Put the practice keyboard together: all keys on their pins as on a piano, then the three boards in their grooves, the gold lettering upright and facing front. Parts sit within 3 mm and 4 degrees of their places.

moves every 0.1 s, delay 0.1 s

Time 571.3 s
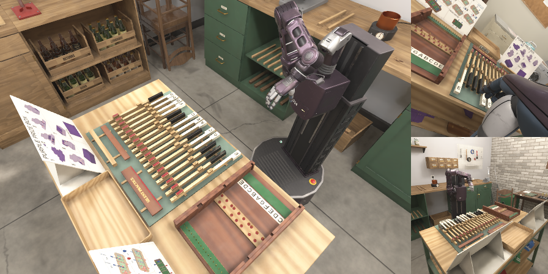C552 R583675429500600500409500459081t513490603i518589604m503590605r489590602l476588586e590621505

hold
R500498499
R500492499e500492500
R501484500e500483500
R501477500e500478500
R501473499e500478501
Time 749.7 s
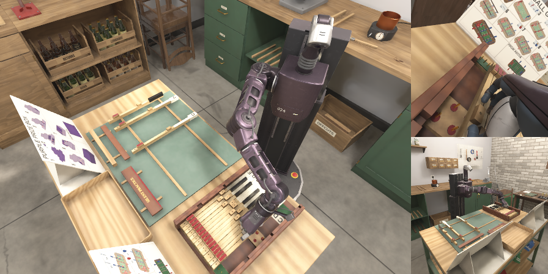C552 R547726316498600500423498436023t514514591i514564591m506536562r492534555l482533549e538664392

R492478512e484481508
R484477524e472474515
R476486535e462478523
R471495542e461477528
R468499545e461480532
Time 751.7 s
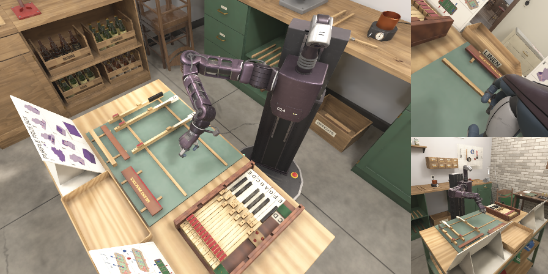C552 R484718404499600500423499436023t514515591i513564591m506536562r492534555l482533550e491664483

R469500544
R469500544
R469500544
R468500544
R468501544
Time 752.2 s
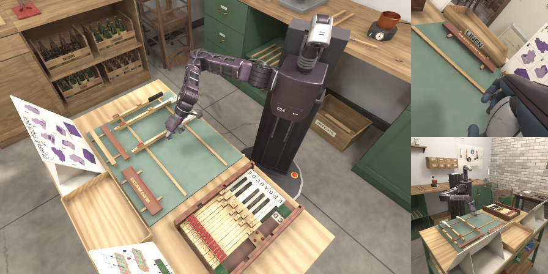C552 R467718428499600500423499436023t514515591i513564591m506536562r492534555l482533550e502676507

R469501544
R469500543500500500500
R469500543
R469500543501500500500e512507511
R469500544e508506507
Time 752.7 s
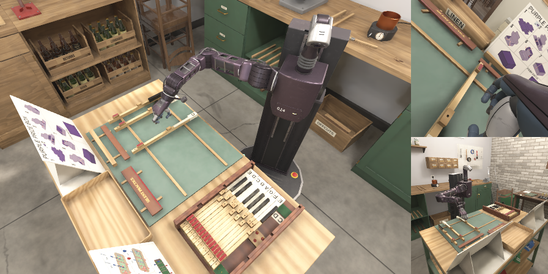C552 R450719452500600500423500436023t514515591i513564591m506536562r492534555l482533550e511681517

R469500543e505504504
R470501542e501501501
R471505540e498501498
R475511535e498502497
R484516522e497503496
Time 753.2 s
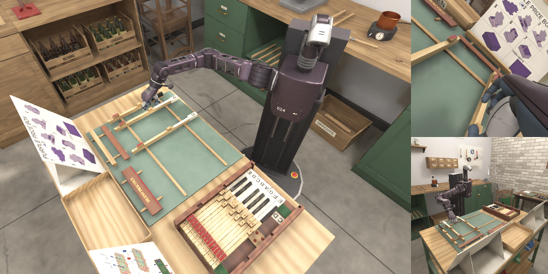C552 R436721472500600500423500436023t514515591i513564591m506536562r492534555l482533550e512682517

R493517509
R499512502
hold
R501500499500500500500
hold
hold
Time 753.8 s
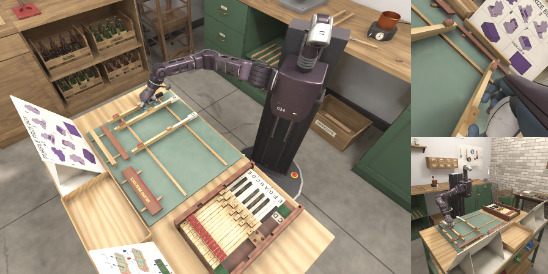C552 R434726474500600500423500436023t514515591i513564591m506536562r492534555l482533550e511683517

hold
hold
R501499498
R501499497
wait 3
R501505499t500504500i500495500
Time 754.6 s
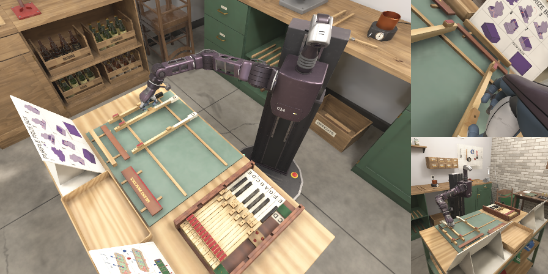C552 R434726474500600500423500436023t514515591i513564591m506536562r492534555l482533550e511683517

R501509499
R500509500i501495500
R500507500i501495500
R501504499t501502500i501495500
Rt501503500i501495500
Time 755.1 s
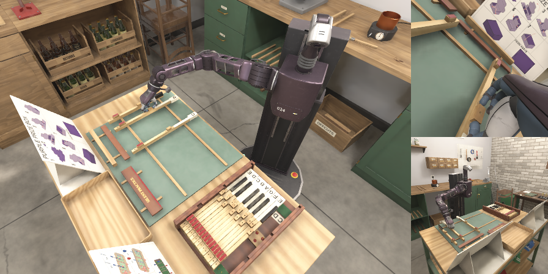C552 R433731474500600500423500436014t514520591i515556592m506536562r492534555l482533550e511684516

Rt500503500i500495500
Rt500502500i499500500
Rt500501499i500498499m500500499
Rt500503498i501496498m500500497r500500497l500500498
hold
Rt500504499i501495498m500500497
R501498499m500500497r500500498l501500498
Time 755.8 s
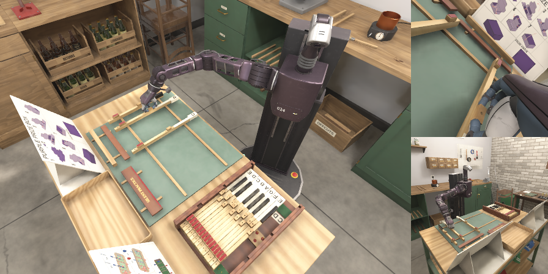C552 R434731474500600500423500436011t514522590i515554592m506536560r492534553l482533548e511684517

R501490499r500500498
R501480499m500500497r500500498l500500498
R502469497
R505463494r500500498l500500498e498494500
R514468482m500501499l500501499e500497501
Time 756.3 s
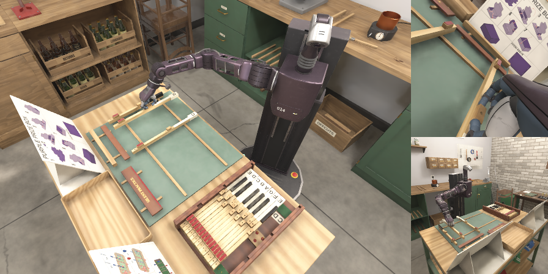C552 R434721473500600500423500436011t514522591i515554592m506536556r492534551l482533546e511681517

R523477469e502499502
R530488461
R534496457m500500499r499501499l500501499
R535499456
R534500455e493498493
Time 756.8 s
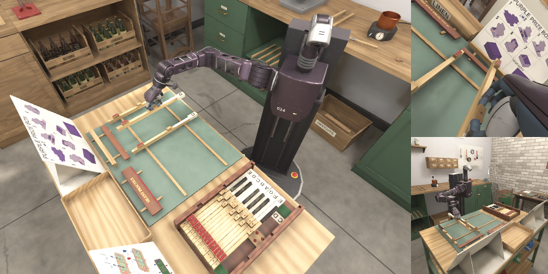C552 R450713453499600501423500436011t514522591i515554592m506537554r491535549l482534544e511680518

R534500455
R534500455
R535500456
R535499455
R535500456
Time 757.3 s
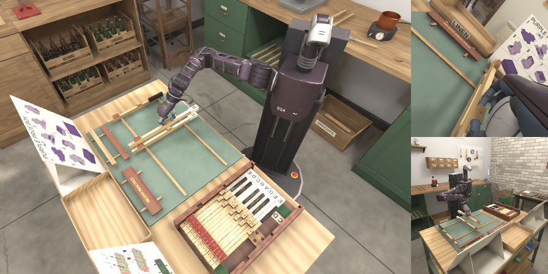C552 R468713430499600501423500436011t514522591i515555592m506537554r491535548l482535544e504675510

R535500456
R534499456
R534499456
R535499456
R535500456
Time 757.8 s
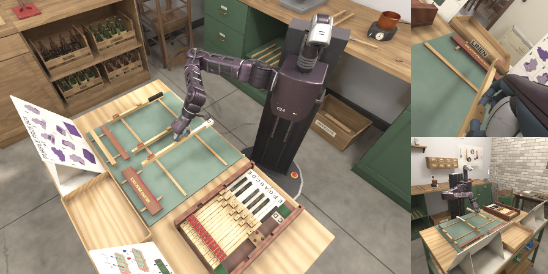C552 R484713408500600501423500436011t514522591i515555592m506537554r491535548l482535544e492666488

R535499456e489479444
R535499456
R534499457e500478439
R535500456e506474438
R535498456e513472438
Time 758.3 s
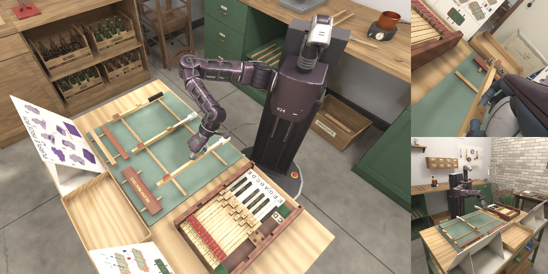C552 R504713382500600501423500436011t514522591i515555592m506537554r491535548l482535544e490654455

R535499457e520473440
R535499457500500501500e525475443
R535498457e529481446
R535498457e530490450
R534500458e530496456
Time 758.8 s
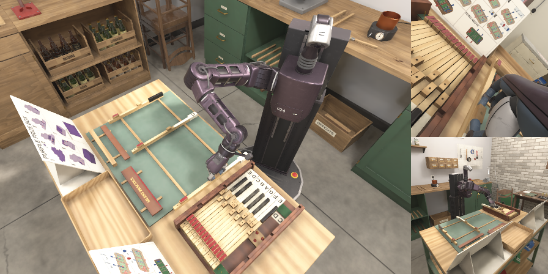C552 R521713361499600501423500436011t514522591i515555592m506537554r491535548l482535544e504643424

R534500458499499500500e536493458
R535499457e539496460
R536498457e538504463
R535499457e538510466
R535499456
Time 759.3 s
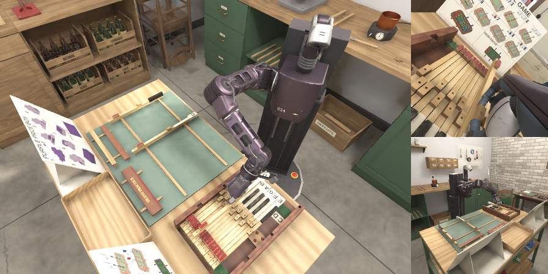C552 R541713336499600501424500435011t514522591i515555592m506537554r491535548l482535544e525643403

R534500458499500501500
R532505461
R527512468e532535479
R517517480e518536487
R506519492e506529494
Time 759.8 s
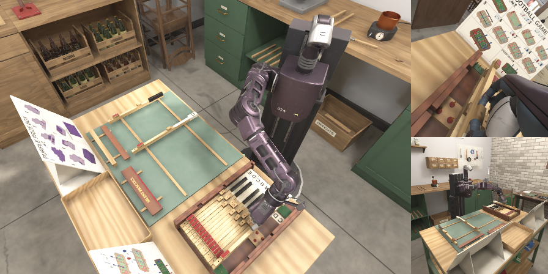C552 R556718317498600501424500436011t514522591i515555592m506537554r491535548l482535544e543658391

R500512498e500515499
hold
hold
hold
hold
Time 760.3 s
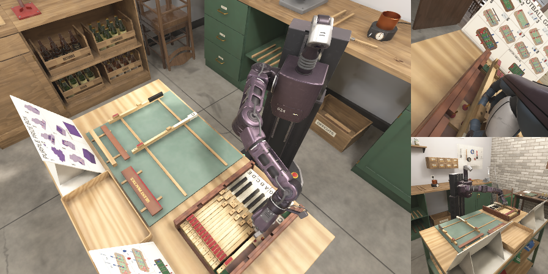C552 R556721316498600501424499435011t514522591i515555592m506537554r491535548l482535544e543662390

hold
R500500502
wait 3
R499499502
R496498503501500500500
R496499504501500499500
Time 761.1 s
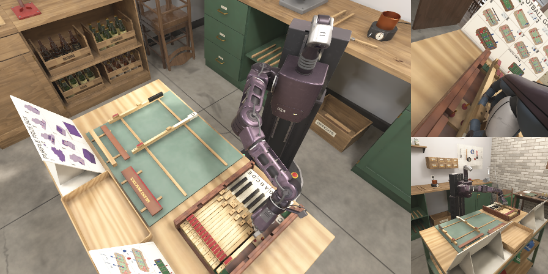C552 R555721317498600501424499435011t514522591i515555592m506537554r491535548l482535544e542661391

R497500503
R499503502501500499500
R501505501
R501508501e500511498
R501510501e498514500
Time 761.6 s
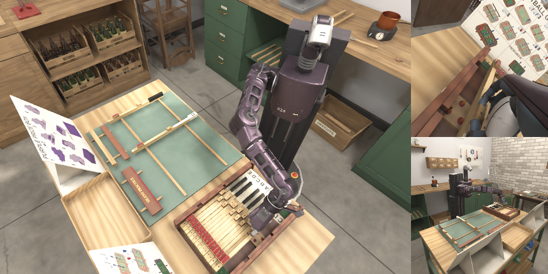C552 R554723318500600502424501435011t514522591i515555592m506537554r491535548l482535544e541663391

R501511501499500501500e500511499
R502510501e500506498
R502505501499500501500
R501502501499500501500
hold
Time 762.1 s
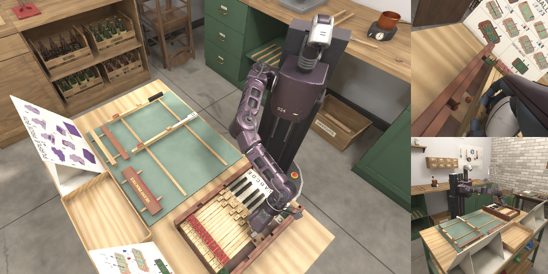C552 R554727318498600501424499436011t514522591i515555592m506537554r491535548l482535544e541667391

hold
Rt500502499i501496499r500501500
Rt500501500i500498500
Rt500499500i500501500r500499500
Rt499496500i499503499r500499500
Rt499495500i499505500
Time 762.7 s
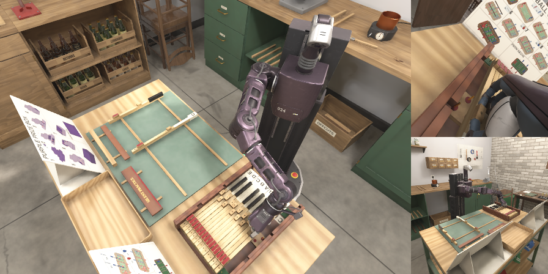C552 R554727318498600501424499436012t514521591i515556592m506537554r491535549l482535544e541667391

Rt499491500i499509500m500499504r500500503l500499502
Rt499494500i499507500m500500505l501498503
Rt500497500m500500505l501498503
Ri500501500m500500505r500500502l501499502
hold
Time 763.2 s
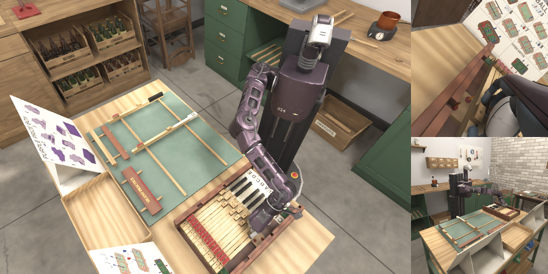C552 R554727318498600501424499436025t514513591i513565592m506537560r491534552l482532547e541667391

R501497501r500500502l500500502
R501489501
R499481502t500501500r500500502e497484502
R491477512l500500501e486471508
R481478524e474465515
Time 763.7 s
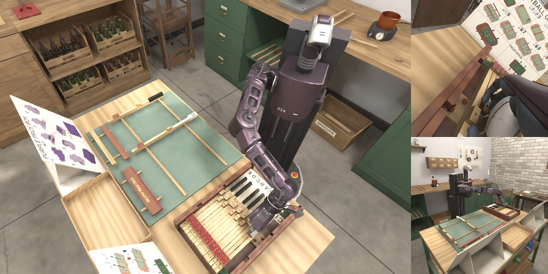C552 R554722319498600501424499435024t514513591i514565592m506536562r491534554l482532549e538660392

R472486535r500500501e463471522
R467495542e460474528
R464499544e462476531
R464500544e462484534
R464500545e462489537
